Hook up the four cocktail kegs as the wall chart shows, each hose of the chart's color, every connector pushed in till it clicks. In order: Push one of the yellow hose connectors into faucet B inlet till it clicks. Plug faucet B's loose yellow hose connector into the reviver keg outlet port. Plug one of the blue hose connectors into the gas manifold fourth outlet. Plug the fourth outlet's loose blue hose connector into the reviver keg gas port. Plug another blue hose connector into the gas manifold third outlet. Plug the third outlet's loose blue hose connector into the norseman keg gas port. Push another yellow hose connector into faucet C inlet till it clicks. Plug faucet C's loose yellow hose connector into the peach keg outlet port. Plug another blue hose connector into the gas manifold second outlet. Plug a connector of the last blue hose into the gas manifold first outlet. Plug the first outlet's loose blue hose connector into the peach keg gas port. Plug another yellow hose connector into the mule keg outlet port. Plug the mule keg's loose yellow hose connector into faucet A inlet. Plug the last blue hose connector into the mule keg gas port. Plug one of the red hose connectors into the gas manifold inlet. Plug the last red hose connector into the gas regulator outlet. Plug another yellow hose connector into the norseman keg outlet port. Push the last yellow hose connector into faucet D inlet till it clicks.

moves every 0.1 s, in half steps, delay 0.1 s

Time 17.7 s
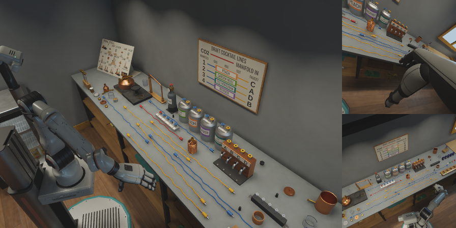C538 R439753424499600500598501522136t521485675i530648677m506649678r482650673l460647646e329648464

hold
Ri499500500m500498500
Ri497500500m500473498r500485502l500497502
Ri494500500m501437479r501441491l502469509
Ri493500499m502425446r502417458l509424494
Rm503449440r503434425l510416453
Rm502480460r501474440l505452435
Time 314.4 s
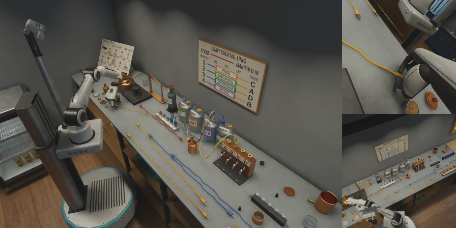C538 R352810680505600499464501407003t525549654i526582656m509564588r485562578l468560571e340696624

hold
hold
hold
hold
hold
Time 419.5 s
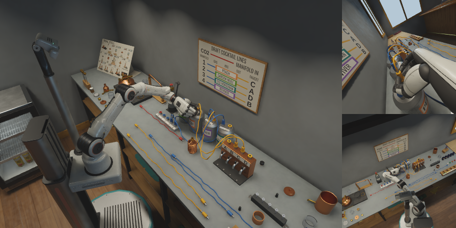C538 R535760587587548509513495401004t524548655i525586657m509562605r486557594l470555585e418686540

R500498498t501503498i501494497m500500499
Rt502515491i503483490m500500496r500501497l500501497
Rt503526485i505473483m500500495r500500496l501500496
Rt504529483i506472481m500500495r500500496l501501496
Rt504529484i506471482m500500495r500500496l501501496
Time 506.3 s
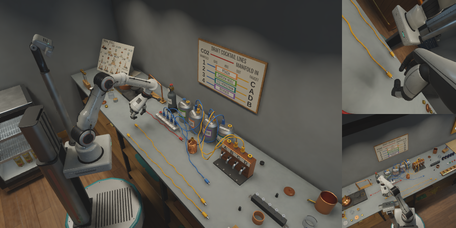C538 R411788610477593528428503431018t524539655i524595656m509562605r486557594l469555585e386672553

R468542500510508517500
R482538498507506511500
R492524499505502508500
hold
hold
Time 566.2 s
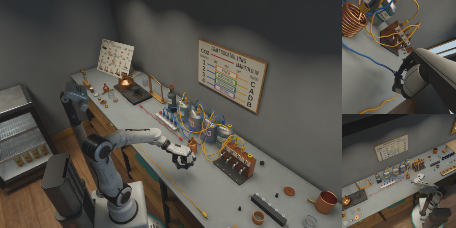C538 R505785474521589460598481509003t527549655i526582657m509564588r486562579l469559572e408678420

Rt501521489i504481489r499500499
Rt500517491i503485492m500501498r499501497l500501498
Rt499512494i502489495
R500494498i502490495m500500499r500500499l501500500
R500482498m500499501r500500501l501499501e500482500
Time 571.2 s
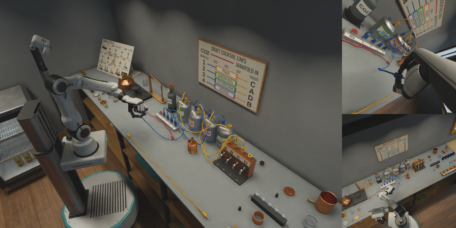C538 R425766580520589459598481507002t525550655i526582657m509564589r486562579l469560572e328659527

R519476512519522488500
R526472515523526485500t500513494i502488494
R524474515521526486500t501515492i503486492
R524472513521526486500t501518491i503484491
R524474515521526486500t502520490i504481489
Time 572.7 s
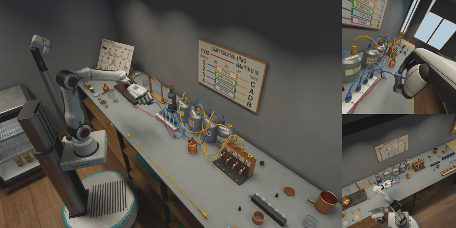C538 R445746595541591494561468428002t524550655i526582657m509564589r486562579l469560572e339659542

R522474516521526486500
R522476516521526486500
R522476514521524486500
R522476516521524486500
R522476516522526483500
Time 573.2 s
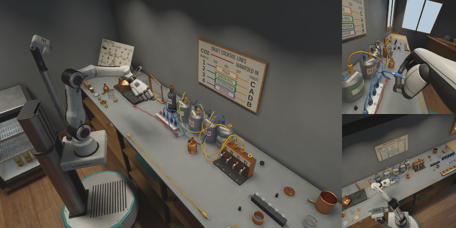C538 R451739600551586500538477410002t524550655i526582657m509564589r486562579l469560572e344661549

R520476518522526483500
R520476516521524486500
R522478516519522488500
R529494521513516490500
R535512528507510491500
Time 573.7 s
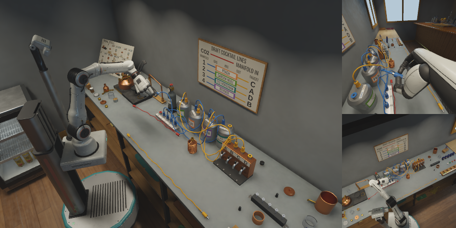C538 R459734606562578502515491402002t524550655i526582657m509564589r486562579l469560572e350664556

R544524537505508491500
R554528546507508489500
R565534555507508487500
R569536559507510487500
R567534557509510487500
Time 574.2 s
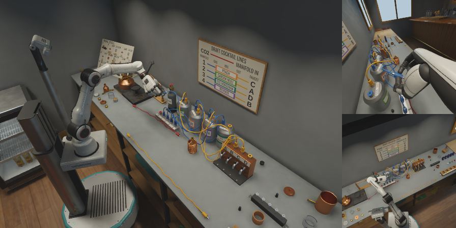C538 R475742620569572499504495400002t524550655i526582657m509564589r486562579l469560572e364676573

R565530555509508487500
R555528546507504489500
R546528537505502493500
R537522528504500496500
R526516519
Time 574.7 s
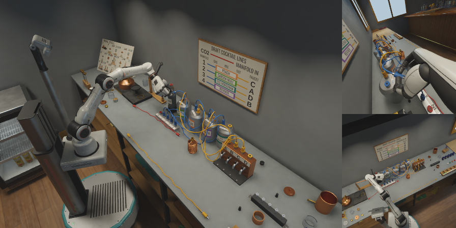C538 R489751632574568498497500400002t524550655i526582657m509564589r486562579l469560572e376694587

R513508511
hold
Rt503523487i505479487
Rt502519490i503483490m500500499r500500499l500500499
Rt502514493i503487493m500501498r500501498l500501499
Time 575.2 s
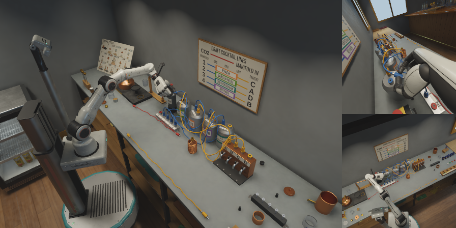C538 R491752634574567499498500400002t524550655i525582657m509564588r486562579l469560571e377696588

Rt501511494i502490494l500500499
Rm500500501l501500500
R500496496r500499501l501499501
hold
hold
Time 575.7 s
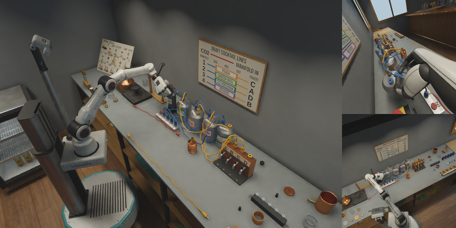C538 R491752634574567499499500400002t524550654i526582657m509565588r486561579l468559571e377696588

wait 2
R495496494500502502500
R482486482501508512500
R466478468503514524500
R457476457503518530500t501512494i502488494l501500501
R452486451503520530500t502515493i503486493
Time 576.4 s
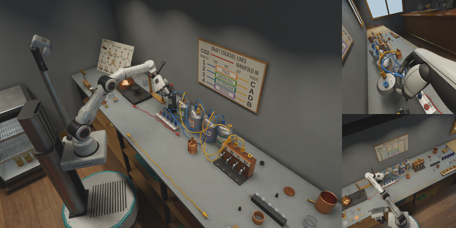C538 R485749628563577494490500401002t524550654i526582657m509565588r486561579l469559572e377694586

R452500447505518526500t502517491i503484491
R447510444504516520500t502520490i504481490
R445522438502514516500t502522488i504479488
R443528436502512514500t503524487i503477486
R443532436501512512500
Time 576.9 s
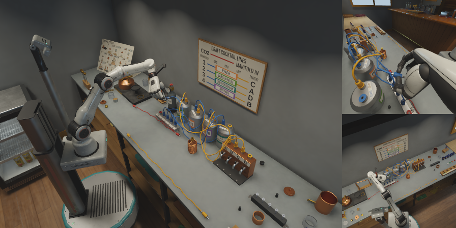C538 R471753613548587489477501403002t522550654i528582658m509565588r486561579l469559572e374684577

R441534438501512512500
R439542442501512510500t505524486
R442546446501512508500
R440552450501512508500
R443554458501510506500
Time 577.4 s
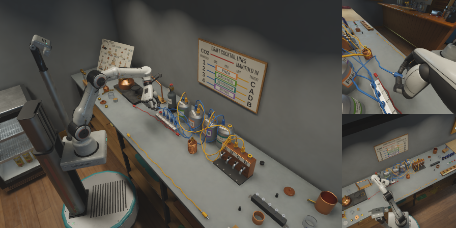C538 R455766598541590486467501406002t523550655i525582657m509565588r486561579l469559572e367675569

R446558464500510504500
R446562468500508504500
R446562470500508504500
R449560474500508504500
R451558477503510506500
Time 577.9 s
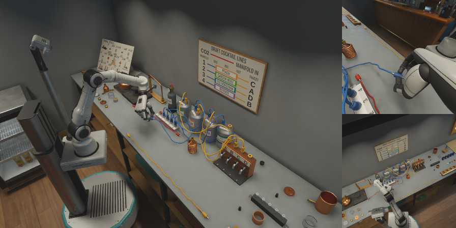C538 R440783590538591483460500408002t523550655i525582657m509565588r486561579l469559572e365673567

R454558481505510508500
R458554487505512511500
R463552490506512513500
R467552494508512513500
R469550495507512509500
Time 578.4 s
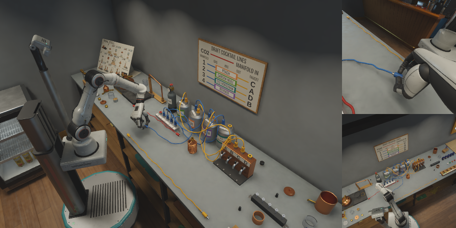C538 R429799587528595484450500414002t523550655i525582657m509565588r486561579l469559572e367675569

R472544501502510504500
R476540505500504500500
R485536506500502498500
R492528503500500498500
R496514500
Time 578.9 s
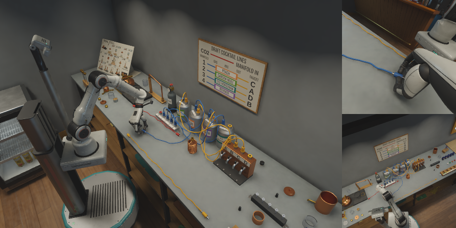C538 R424810588527595482446500416002t523550655i525582657m509565588r486561579l469559572e370680574

R498502498t505523487i505479487
hold
Rt504520489i504482489
Rt504515492i503486492m500500498r499501498l500501498
Rt503511494i502490494l500501499
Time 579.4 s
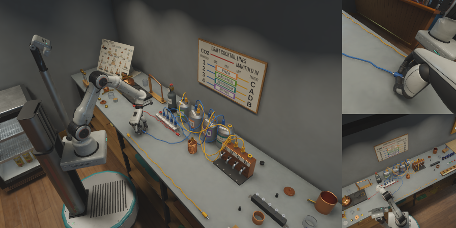C538 R424810588527595482446500416002t524550654i527582657m509565588r486562579l469560571e370680574

R500500498m500500499r500500499
Rm500500501r500500501l501499501
hold
Ri502490495m500499502
hold
hold
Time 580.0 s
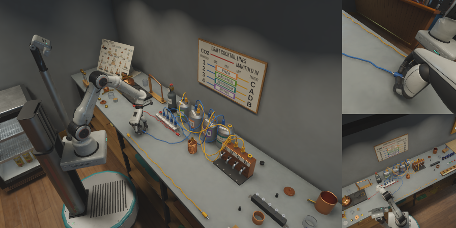C538 R424810588527595482446500416002t524550654i526582657m509564589r486562579l469559572e370680574

Rt501506498i500495498
Rt499500500i499500500m500501499
Rt500499500i500501500
Rt500498500i500502500
Rt500498500i500502500
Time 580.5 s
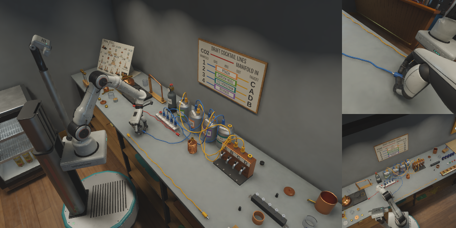C538 R424810588527595482446500416004t524548654i526583657m509565588r486562579l469559572e370680574

Rt500497500i500503500
Rt500490501i499510500m500498506r500498505l501498505
Rt500491500m500497510r500499506l500498504
Rt500495500i499506500m500498512r500498505l501498508
Rm500500509r500496506l501499504
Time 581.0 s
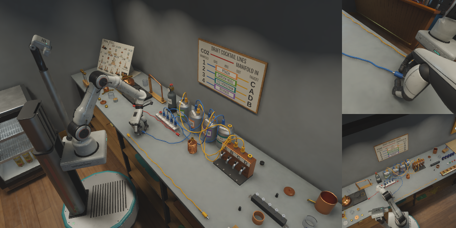C538 R424810588527595482446500416018t524539655i525594657m509562596r486560584l469557576e370680574

Rm500500506r500497506
Rm500500504r500499507l501500502
Rr500500503
Rr500500503l500500502
Rl500500502
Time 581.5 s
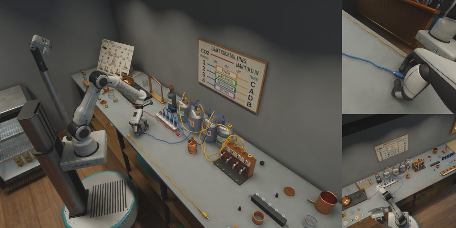C538 R424810588527595482446500416018t524539655i524594657m509562605r486557594l469556582e370680574

Rl500500502
Rl501500502
Rl501499501
R500492498l501499501
R500482498
R498468496
R498454496
